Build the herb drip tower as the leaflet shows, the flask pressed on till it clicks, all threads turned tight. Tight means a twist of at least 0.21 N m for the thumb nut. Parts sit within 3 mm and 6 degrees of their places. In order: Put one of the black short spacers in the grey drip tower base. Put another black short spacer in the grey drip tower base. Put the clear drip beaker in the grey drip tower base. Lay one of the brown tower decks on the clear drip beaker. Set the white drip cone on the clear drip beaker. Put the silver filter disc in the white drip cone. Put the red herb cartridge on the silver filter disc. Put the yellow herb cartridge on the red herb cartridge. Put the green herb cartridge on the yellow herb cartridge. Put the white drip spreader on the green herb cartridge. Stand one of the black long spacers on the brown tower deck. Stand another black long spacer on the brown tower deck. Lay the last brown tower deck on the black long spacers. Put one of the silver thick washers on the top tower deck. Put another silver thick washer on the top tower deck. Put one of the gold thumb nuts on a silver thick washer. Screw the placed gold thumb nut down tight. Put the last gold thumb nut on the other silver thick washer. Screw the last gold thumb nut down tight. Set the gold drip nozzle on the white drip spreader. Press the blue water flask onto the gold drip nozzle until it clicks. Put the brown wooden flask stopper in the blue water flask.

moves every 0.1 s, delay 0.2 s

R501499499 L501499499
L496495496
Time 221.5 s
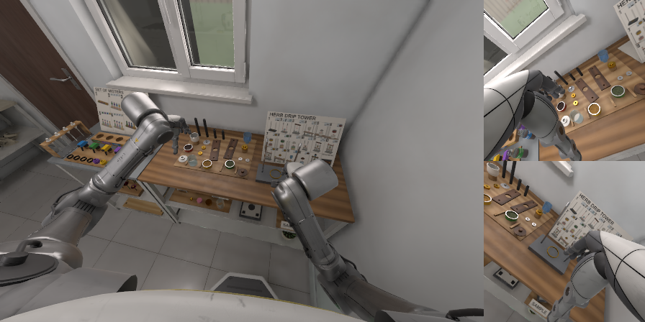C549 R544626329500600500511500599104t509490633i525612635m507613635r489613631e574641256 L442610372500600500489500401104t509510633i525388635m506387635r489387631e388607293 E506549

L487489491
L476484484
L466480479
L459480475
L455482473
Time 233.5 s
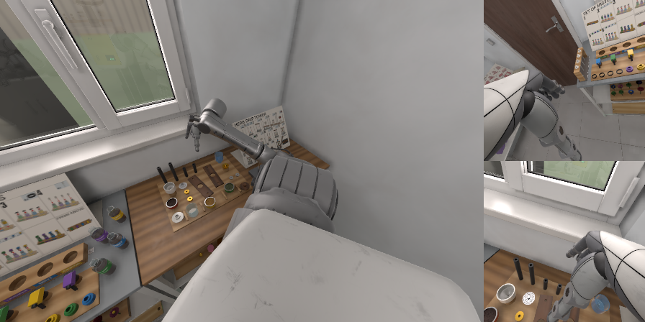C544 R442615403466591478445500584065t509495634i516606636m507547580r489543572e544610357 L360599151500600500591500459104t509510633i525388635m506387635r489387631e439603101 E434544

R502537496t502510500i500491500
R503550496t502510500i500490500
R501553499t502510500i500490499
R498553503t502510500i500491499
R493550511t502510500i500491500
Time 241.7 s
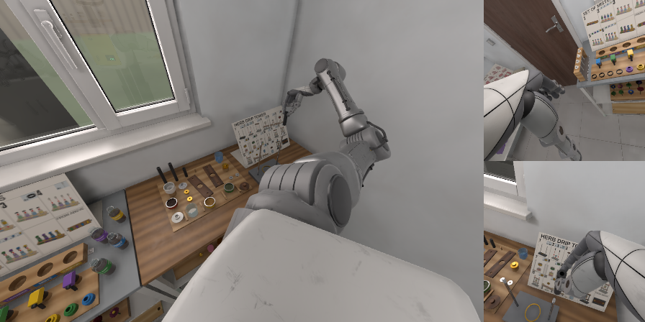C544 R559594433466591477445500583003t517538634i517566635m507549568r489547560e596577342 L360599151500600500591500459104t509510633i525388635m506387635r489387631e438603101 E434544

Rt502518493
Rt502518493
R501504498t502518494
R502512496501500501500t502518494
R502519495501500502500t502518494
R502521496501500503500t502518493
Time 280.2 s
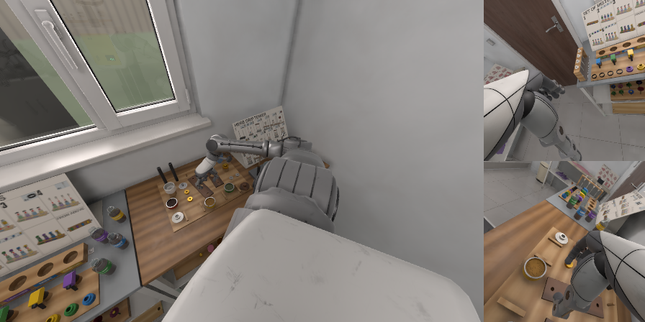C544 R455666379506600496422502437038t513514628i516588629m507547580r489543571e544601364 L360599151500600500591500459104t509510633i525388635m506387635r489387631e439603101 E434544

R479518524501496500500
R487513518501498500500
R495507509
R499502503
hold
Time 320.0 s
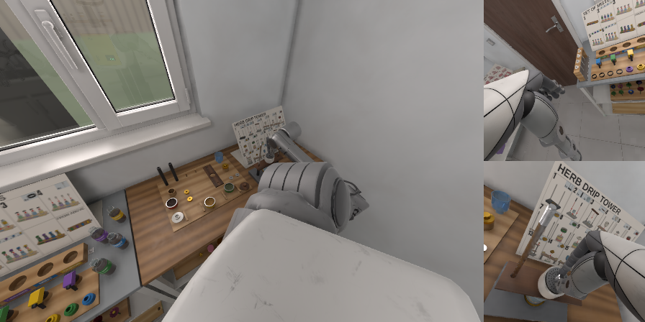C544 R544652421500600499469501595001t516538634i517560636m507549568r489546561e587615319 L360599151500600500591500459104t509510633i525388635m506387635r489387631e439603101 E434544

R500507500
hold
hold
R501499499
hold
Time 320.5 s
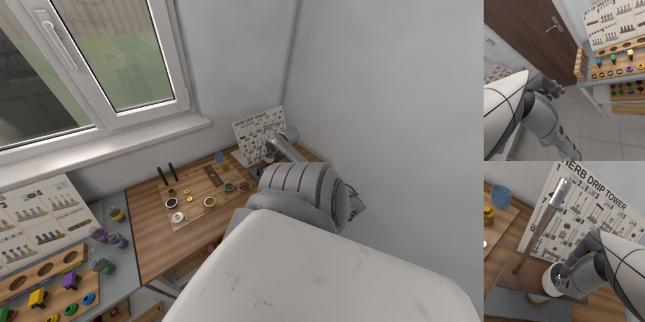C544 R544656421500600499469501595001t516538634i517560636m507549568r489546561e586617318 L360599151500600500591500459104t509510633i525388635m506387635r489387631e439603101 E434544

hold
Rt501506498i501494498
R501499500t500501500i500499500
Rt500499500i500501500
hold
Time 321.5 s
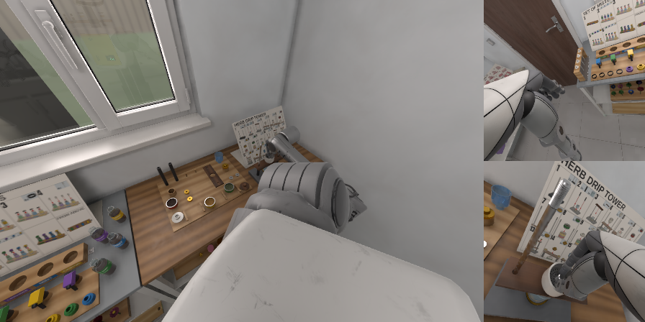C544 R544655421500600499469501595003t516536634i517562635m507549568r489546561e586616318 L360599151500600500591500459104t509510633i525388635m506387635r489387631e439603101 E434544

hold
Rt499494501i499506501
hold
Rt499493501i499507501
hold
R501495500t499493501i499508502
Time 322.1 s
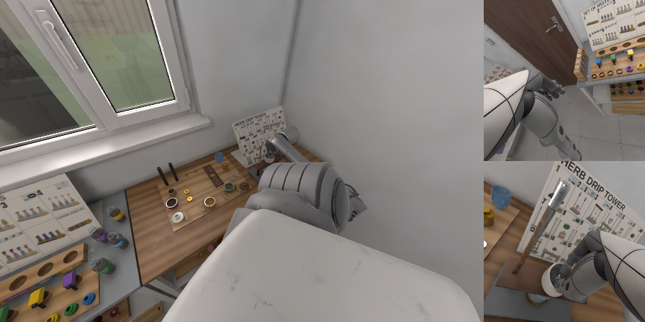C544 R544655421500600499469501595004t516536633i517562634m507549568r489546561e586616318 L360599151500600500591500459104t509510633i525388635m506387635r489387631e439603101 E434544

R501485500t499498501i499503501m500498512r500497510
R501472500t499497501i499504501
R500461500500499500500t498491501i499511501
R501453500500498500500t497481500i500521500r500500503
R500448499t497480500i500522500m500500501
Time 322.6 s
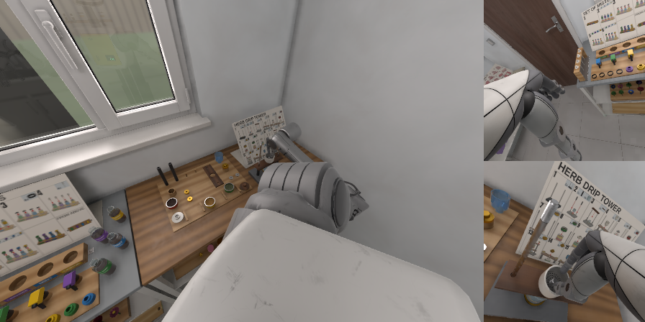C544 R544647421500600499469501595009t515532634i516568636m507546578r489543570e589612320 L360599151500600500591500459104t509510633i525388635m506387635r489387631e439603101 E434544

R500445499500498500500
R500444499499497500500
R494446497499495500500
R484450492500493500500
R471464486500490500500
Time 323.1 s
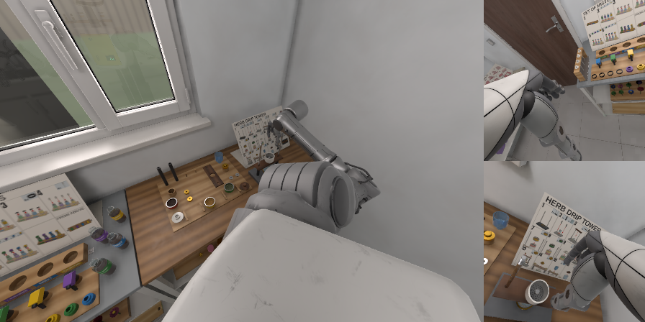C544 R543618421500600499464501593043t512510634i516592636m507547580r489543572e594600328 L360599151500600500591500459104t509510633i525388635m506387635r489387631e438603101 E434544

R460485480499488500500
R454504478499487501500
R452517478500487501500
R454524478500488501500
R455528478500489501500
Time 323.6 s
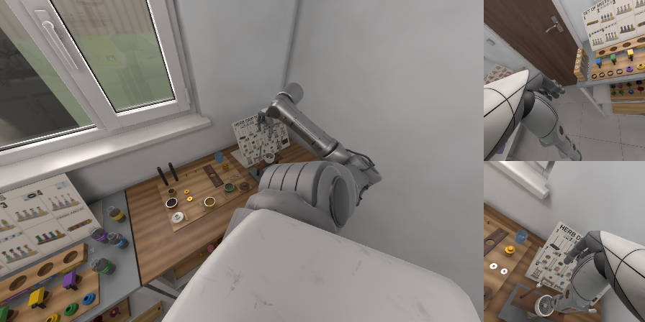C544 R526611413500600499448501585043t512510634i516592636m507547580r489543572e592598333 L360599151500600500591500459104t509510633i525388635m506387635r489387631e439603101 E434544

R456529479500489501500
R457529479500489501500
R457529479500489501500
R457529479500490501500
R456528479500490501500
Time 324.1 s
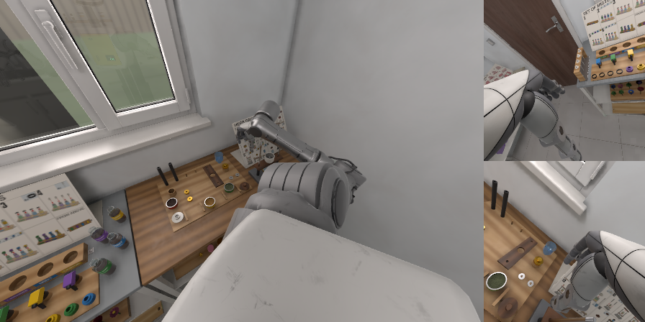C544 R503626402501600500432501573043t512510634i516592636m507547580r489543572e585606334 L360599151500600500591500459104t509510633i525388635m506387635r489387631e439603101 E434544

R457528479500490501500
R457528479500489501500
R457529479500490500500
R457529479500490500500
R457528479500490501500
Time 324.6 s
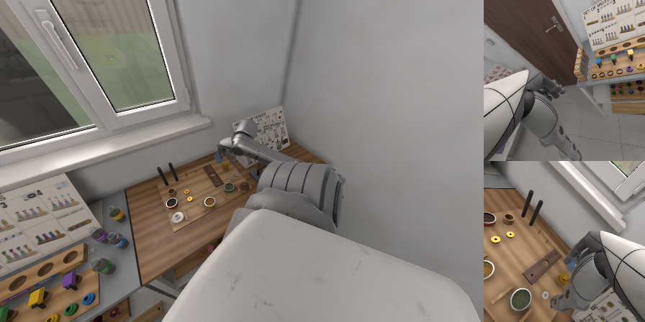C544 R480641392500600500420501559043t512510634i516592636m507547580r489543572e573614337 L360599151500600500591500459104t509510633i525388635m506387635r489387631e439603101 E434544

R457528479500490501500
R457527479500491501500
R456526479500491501500
R455524479500492501500
R454522479500492501500
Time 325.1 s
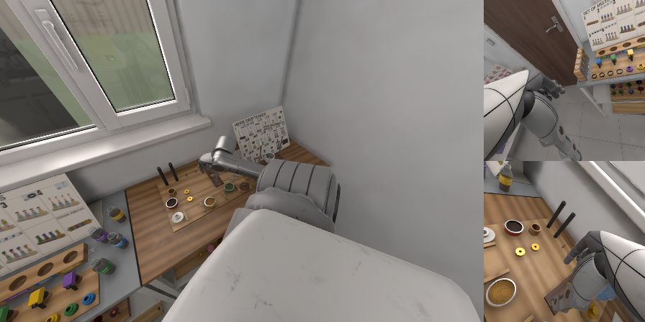C544 R455657380501600500410501544043t512510634i516592636m507547580r489543572e557623338 L360599151500600500591500459104t509510633i525388635m506387635r489387631e439603101 E434544

R453520478500493501500
R453518477500494501500
R452515477500495501500
R453512477501496501500
R455509478501496501500
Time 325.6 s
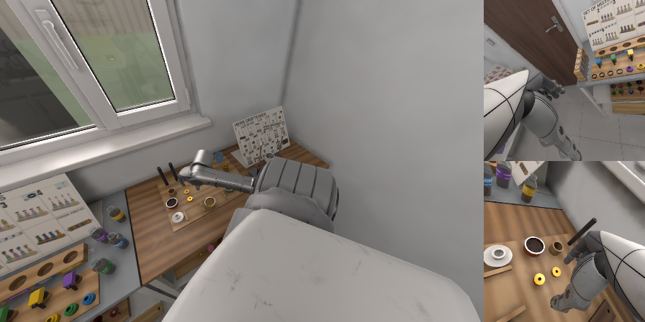C544 R430667369501600500405501533043t512510634i516592636m507547580r489543572e537630338 L360599151500600500591500459104t509510633i525388635m506387635r489387631e439603101 E434544

R462507482
R472504487500498501500
R483501491
hold
hold
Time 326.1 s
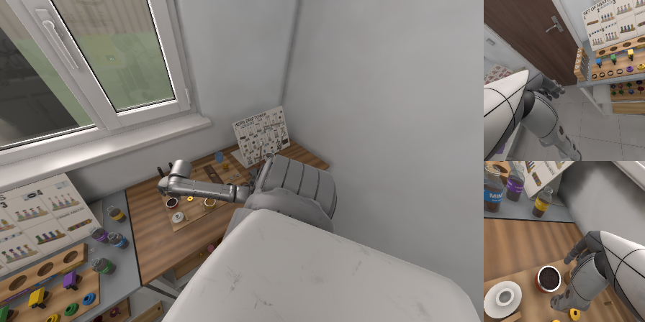C544 R413671361500600500404500528043t512510634i516592636m507547580r489543572e522633335 L360599151500600500591500459104t509510633i525388635m506387635r489387631e440603101 E434544

R502500501
hold
R501505500
R502513500
R502520500
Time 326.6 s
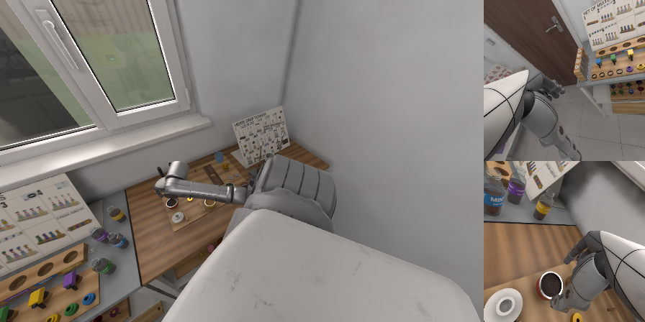C544 R412671360500600500404500528043t512510634i516592636m507547580r489543572e521633335 L360599151500600500591500459104t509510633i525388635m506387635r489387631e439603101 E434544

R502521501
R501519500
R501516500
R501512500t501503500i500498500
R502507500t501504500i500497500
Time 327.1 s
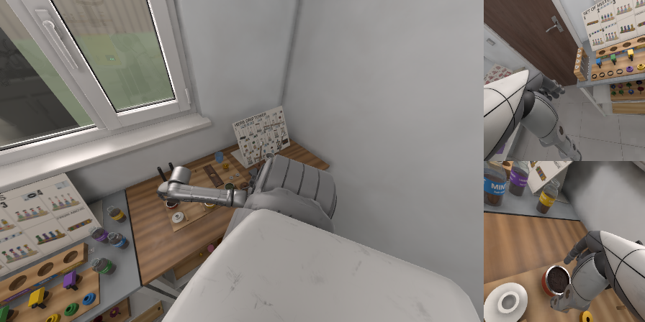C544 R412681360500600500404500528043t512510634i516592636m507547580r489543572e521635332 L360599151500600500591500459104t509510633i525388635m506387635r489387631e439603101 E434544

R501502500t501504500i500497500
Ri500496500
Rt500502500i500496500
Ri500496500
Ri500495500
Rt500502500i500495500
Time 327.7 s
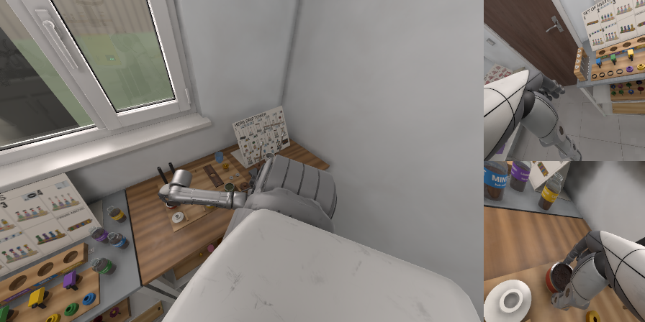C544 R412683361500600500404500528034t513515634i516584636m507547580r489543572e521635331 L360599151500600500591500459104t509510633i525388635m506387635r489387631e439603101 E434544

Rt500498500i500499500
Rt500503499i500496499r500500499
Rt500508499i501491498m500500497r500500497
Rt500511499i501488498
Rt500511499m500500496r500500497
Rt501512499i501489499m500500497r500500497
Rt501513499m500500497r500500497
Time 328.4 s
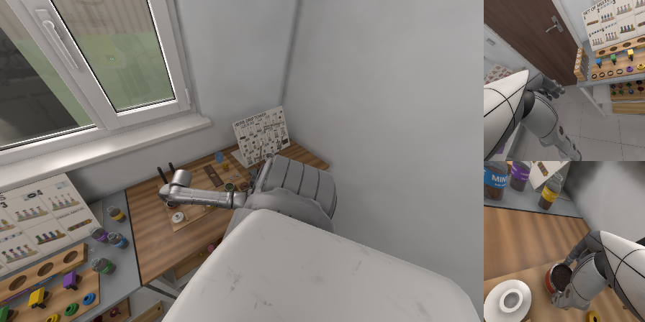C544 R412683360500600500404500528033t513515634i516581635m507547577r489543568e521635331 L360599151500600500591500459104t509510633i525388635m506387635r489387631e439603101 E434544

Rt500512499m500500497r500500497
R502500501t500512499i501488498m500500497r500501497
Rt500512499m500500497r500501497
Rt500512499m500500497r500501497
Rt500512499m500501497r500501498
